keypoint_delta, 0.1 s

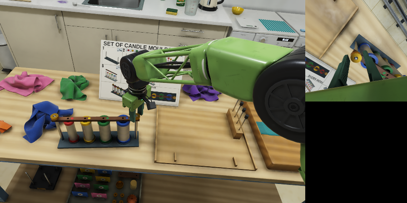R -18 613 558, 0 100 0, -58 0 -82, 38. Base. Camera 760, 5 68 73, 100 -8 0

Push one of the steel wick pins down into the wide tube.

R500497500500500500500500500
